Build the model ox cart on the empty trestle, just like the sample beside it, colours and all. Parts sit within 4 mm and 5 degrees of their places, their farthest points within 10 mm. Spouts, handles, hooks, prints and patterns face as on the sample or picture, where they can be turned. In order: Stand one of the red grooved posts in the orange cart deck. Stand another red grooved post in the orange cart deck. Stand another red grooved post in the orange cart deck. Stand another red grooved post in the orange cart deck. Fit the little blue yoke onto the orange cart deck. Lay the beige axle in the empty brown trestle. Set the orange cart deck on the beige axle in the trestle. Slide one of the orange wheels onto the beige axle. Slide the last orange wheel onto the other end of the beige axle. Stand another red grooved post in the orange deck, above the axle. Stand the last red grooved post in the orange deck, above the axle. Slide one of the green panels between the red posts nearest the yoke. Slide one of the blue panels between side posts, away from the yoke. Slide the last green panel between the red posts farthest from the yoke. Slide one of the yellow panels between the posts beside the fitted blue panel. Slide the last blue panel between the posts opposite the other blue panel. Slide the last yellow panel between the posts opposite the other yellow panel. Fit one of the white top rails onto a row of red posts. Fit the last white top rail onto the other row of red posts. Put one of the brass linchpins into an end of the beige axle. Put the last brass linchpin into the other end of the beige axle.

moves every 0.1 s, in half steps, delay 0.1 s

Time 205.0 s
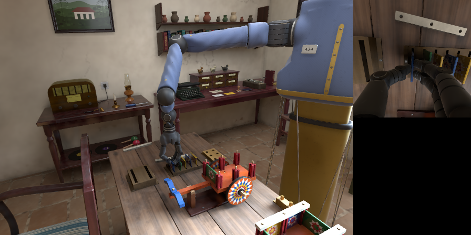C520 R485649491500600500592500539000t500488676i515511678m485511678e505502579

R503470500
R507448499500496500500
R517430494500490500500
R535428484500480500500e500466506
R551434477501470499500
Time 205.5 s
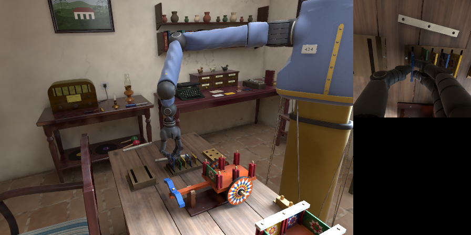C520 R488638490499600499590501543000t500488676i515511678m485511678e505496583

R561448473501462499500
R562460471501460499500
R564468473501462499500
R562468471501462499500e496484470
R564468473501460499500e496480467
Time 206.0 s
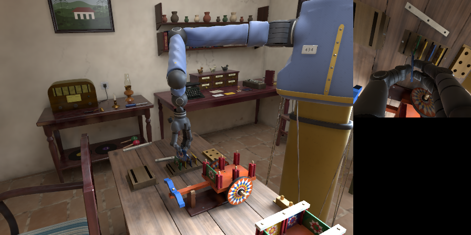C520 R503627483500600500570500571000t500488676i515511678m485511678e504490578

R564468473501462499500
R564468473501462499500
R564470473501462499500
R562470474501462499500
R562470474501462499500
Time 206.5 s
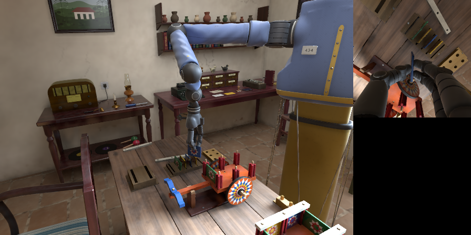C520 R519619476500600501541499591000t500488676i515511678m485511678e503486569

R564468473501462499500e497480463
R562468471500462500500e498478459
R562468471500462500500e500480458
R564470473501462499500
R564470473503462500500
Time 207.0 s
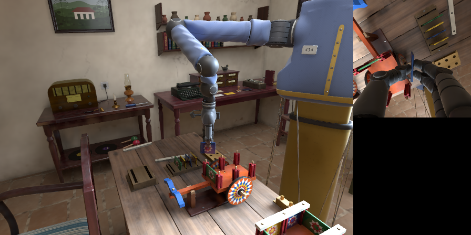C520 R534612469500600501510499600000t500488676i515511678m485511678e503481560

R562468471503462500500
R561470473501464499500
R555476476500466500500
R549484481500470500500e504486462
R541490484500476500500
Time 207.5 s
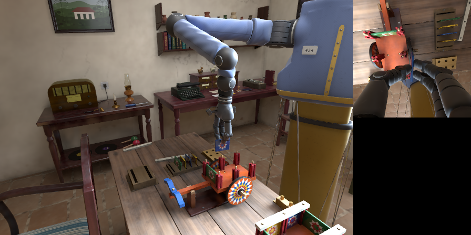C520 R551605462498600502473497596000t500488676i515511678m485511678e504476543

R531498489501482499500
R523504491501488499500
R514506494500494500500
R508504497500496500500
hold
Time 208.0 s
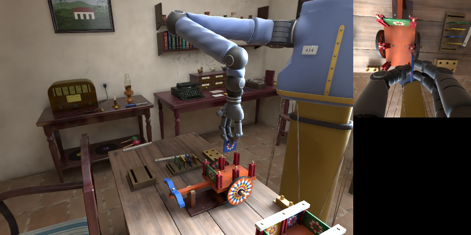C520 R556605459498600503461497592000t500488676i515511678m485511678e504475538

hold
hold
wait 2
R501504499501500501500
R501512499503498500500
R501516499503498500500
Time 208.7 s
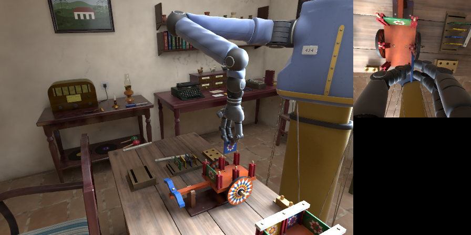C520 R556607459498600504460496591000t500488676i515511678m485511678e504476537

R503516500
R503514500
R503510500
R503506500
R504504501
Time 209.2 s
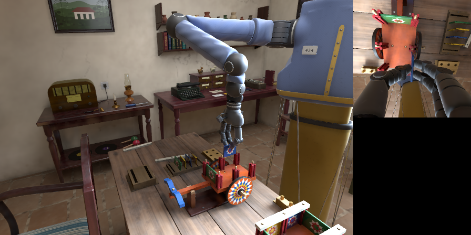C520 R556611459498600505459495591000t500488676i515511678m485511678e504479535

hold
hold
hold
R503506500
R503516500
R503524500
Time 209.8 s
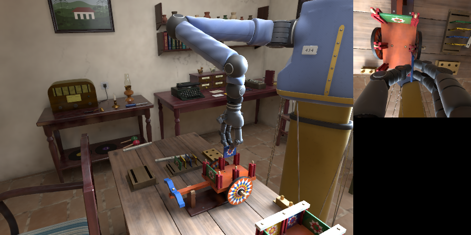C520 R556613459498600504459495591000t500488676i515511678m485511678e504480535

R503528500e500518494
R503532500
R504530499499500501500
R503530500
R503528500
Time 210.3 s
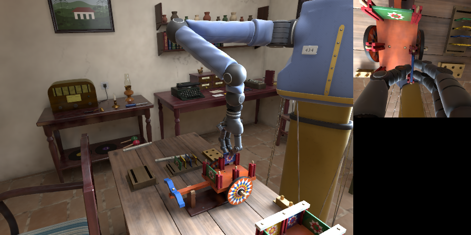C520 R556622459498600504459495591000t500488676i515511678m485511678e504486532

R503522500
R503514500
R503506500
Rt500508497i500493497m500493497
Rt500503499i500498499m500498499
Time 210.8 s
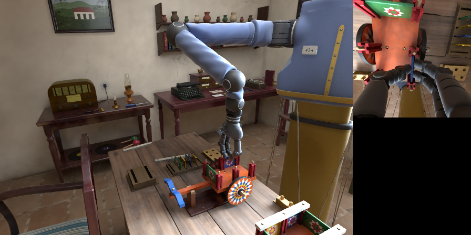C520 R556626459498600504459495591000t500488676i515511678m485511678e504489532

Rt500499500i500501500m500501500
R503498500t500498500i500502500m500502500
Rt500497500i500503500m500503500
Rt500497500i500503500m500503500
Ri500503500
Rt500498500m500502500
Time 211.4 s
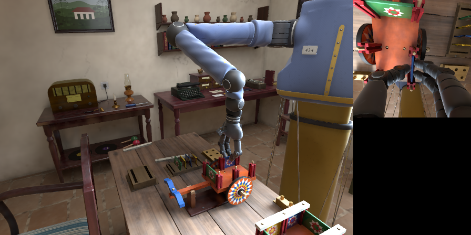C520 R556626459498600504459495591009t500484677i515515678m485515678e504489532

hold
hold
hold
hold
hold
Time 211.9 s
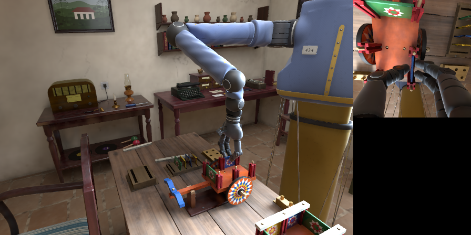C520 R556626459498600504459495591011t500483677i515516678m485516678e504489532

R503486500
R503474500
R496456504500506500500
R487444510500512500500e499466533
R473454519500522500500e497470545
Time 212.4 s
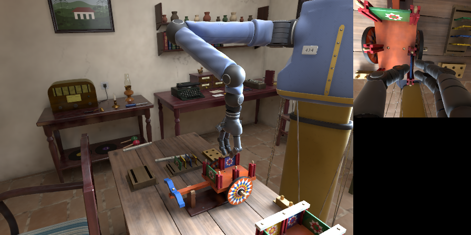C520 R555620459498600504462496592011t500483677i515516678m485516678e504486534

R461474526500532500500
R452490531500536500500
R451500530500536500500
R453504530500536500500
R453502530500538500500
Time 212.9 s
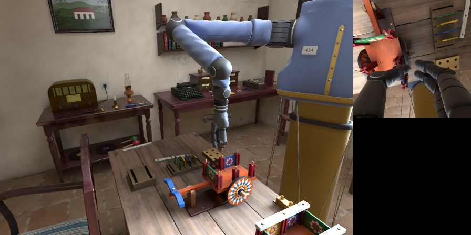C520 R541616467500600504494496600011t500483677i515516678m485516678e502483552

R453502530499538501500
R453502530499536501500e500504562
R453502533499536501500e503504557
R453502530499536501500e503506557
R453504530499536501500
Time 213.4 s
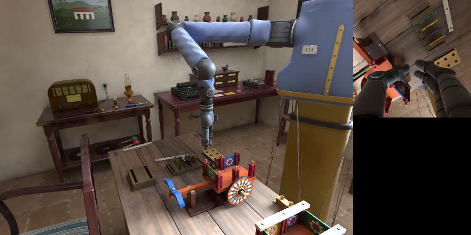C520 R529617475501600503525497597011t500483677i515516678m485516678e503484564

R451502530499538501500
R452502531500538500500
R453502530500536500500
R452502529499536501500
R455502529499536501500
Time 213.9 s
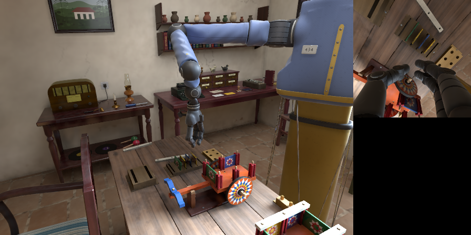C520 R516618483502600501557498582011t500483677i515516678m485516678e504487577

R453504530500536503500e507506535
R453510530500536503500e507508532
R453526530500538503500e506518528
R455542531499538501500e506526525
R459560527499532501500e501526513
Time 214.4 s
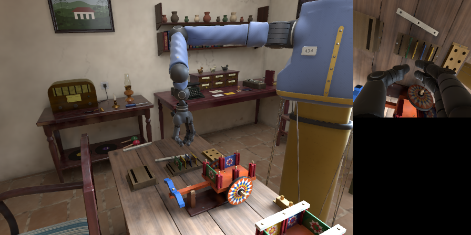C520 R502623491501600500581499558011t500483677i515516678m485516678e506490587

R466570523500526503500
R476564516500520503500
R486558511499514501500
R490540507499508501500
R496526507499506501500
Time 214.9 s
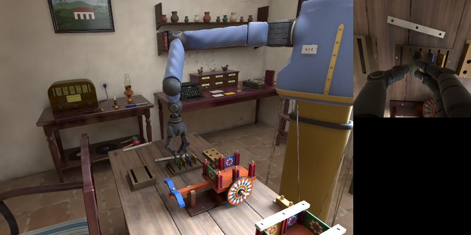C520 R494640496501600500591499541011t500483677i515516678m485516678e506497587

R500514503
R501506501
hold
hold
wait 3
R506504503501500501500
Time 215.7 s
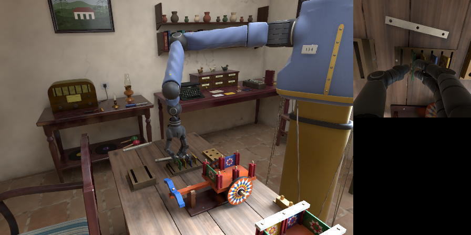C520 R493644496500600499592500539011t500483677i515516678m485516678e506499587

R508512503
R504520501
R500520500
R499516499
R497510497
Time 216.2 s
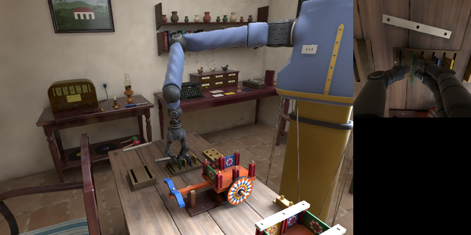C520 R493649497500600500592500539011t500483677i515516678m485516678e506502585

R500502497499502501500
hold
R503498500
Rt500504500i500496500m500496500
Rt500505500i500495500m500495500
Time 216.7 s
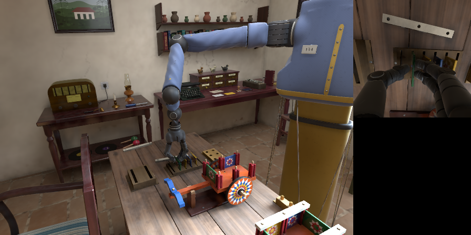C520 R493649496500600499592500538011t500483677i515516678m485516678e506502585

Rt500505500i500495500m500495500
Rt500505500i500495500m500495500
Rt500502499i500498499m500498499
Rt500506497i500495498m500495498
Rt500510495i500492496m500492496
Rt500512494i500492496m500491496
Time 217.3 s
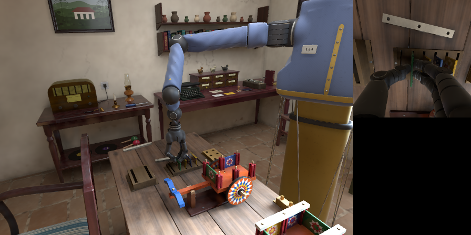C520 R493650496500600499592501538002t500487677i515511678m485512678e506502585

Rt500512495i500491496
hold
hold
R503486500e499494496
R503472500e500488503
R503448500e501482510
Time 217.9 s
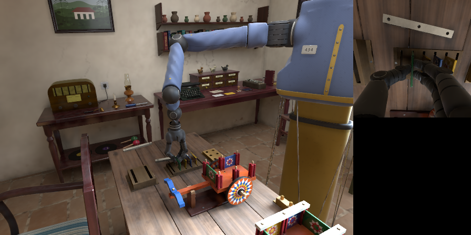C520 R493648496500600499592501538000t500488676i515511678m485511678e506501585

R503428500e503472517
R506408500
R511396494
R527398484
R544406476e500464494
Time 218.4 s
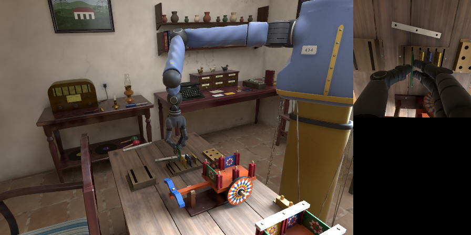C520 R495624495499600498592501538000t500488676i515511678m485511678e507492592

R562424466
R578438456503498497500
R587460451
R590470449
R594476447e488488438
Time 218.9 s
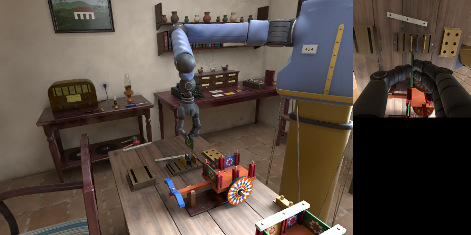C520 R512611485500600499592500539000t500488676i515511678m485511678e506486586

R594476447e490484431
R594476447
R594476447500500497500
R594478447501500496500
R593478449e497486418
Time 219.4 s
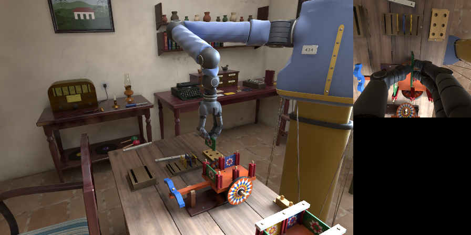C520 R537605471501600500592499539000t500488676i515511678m485511678e503483567

R593476449
R593476449501498499500e504470408
R589482450e509460402
R583490453e511472409
R571502463500500497500e510498431
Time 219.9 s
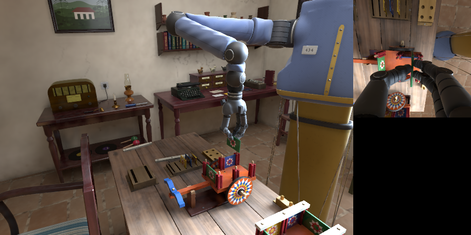C520 R562600456501600501592498540000t500488676i515511678m485511678e505474536

R556514471
R532522484
R517522494
R507516499
R504508499
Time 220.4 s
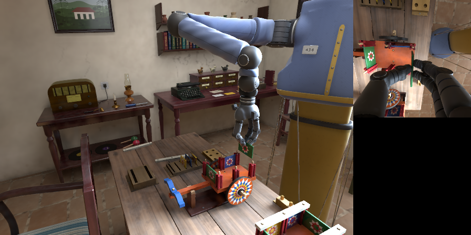C520 R570605452503600501592497540000t500488676i515511678m485511678e506478527

hold
hold
hold
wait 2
R501500504499502499500
R500504508499504499500
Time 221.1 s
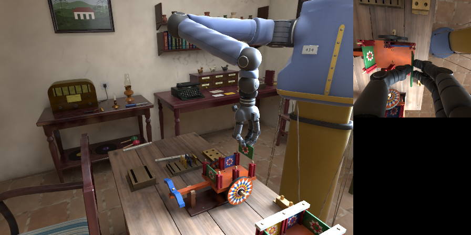C520 R570606452503600501592497540000t500488676i515511678m485511678e505479527

R500512508
R503518503
R504516499
R504510499
R504506499
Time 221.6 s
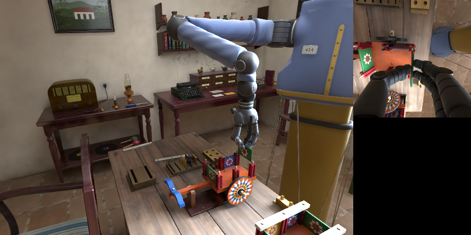C520 R570610453504600500592497538000t500488676i515511678m485511678e505482528

R503504500
R503502500
hold
hold
hold
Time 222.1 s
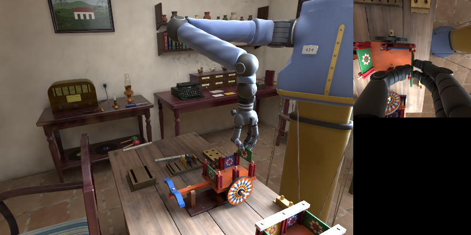C520 R570611453504600500592497538000t500488676i515511678m485511678e505483528

R504506501
R504516501
R503526500e500516497
R503528500
R503528500
R504532501
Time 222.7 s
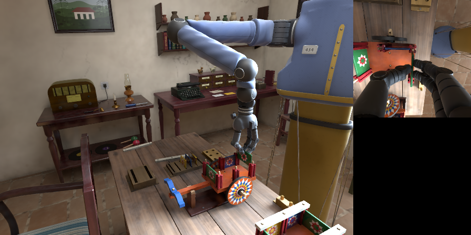C520 R570616453504600501592497538000t500488676i515511678m485511678e505486526

R503532500
R503528500
R503522500
R504514501
R503506500
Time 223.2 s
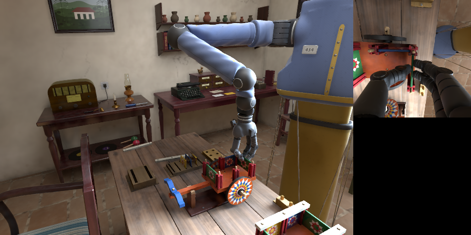C520 R570625453504600501592496538000t500488676i515511678m485511678e505492525

Rt500508497i500494498m500493498
Rt500503499i500498499m500498499
Rt500499500i500501500m500501500
Rt500498500i500502500m500502500
Rt500497500i500503500m500503500
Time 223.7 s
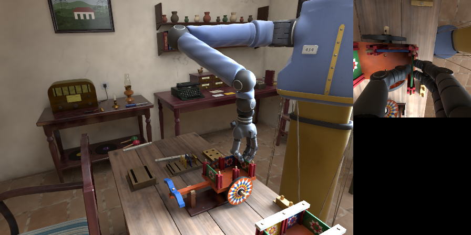C520 R570626453504600500592497538002t500487677i515512678m485512678e505493525

Rt500497500i500503500m500503500
hold
Rt500498500
Ri500501500
hold
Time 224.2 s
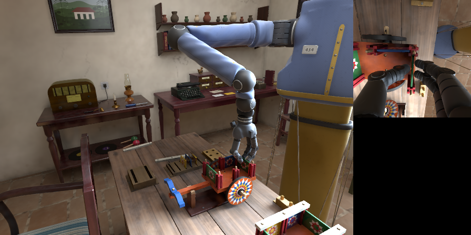C520 R570626453504600500592497538010t500483677i515515678m485516678e505493525

Ri500501500
hold
hold
R503486500
R501472501
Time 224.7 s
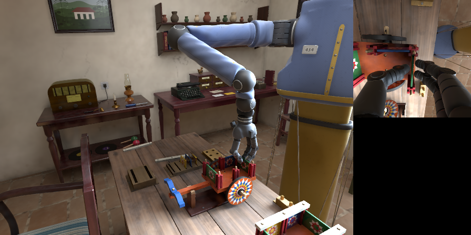C520 R570626453504600500592497538011t500483677i515516678m485516678e505493525

R493450507e497464523
R479438516
R452444534
R427464551
R413480563501500501500e491482615
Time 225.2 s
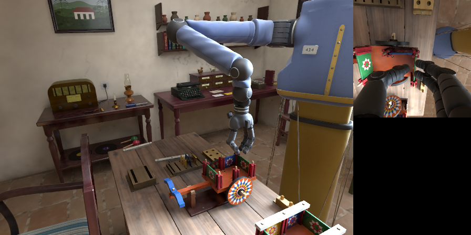C520 R562613458503600500592497538011t500483677i515516678m485516678e503484541

R410492563500500503500e496490609
R411496558e501496605
R413498560
R411498561500500503500
R411500561
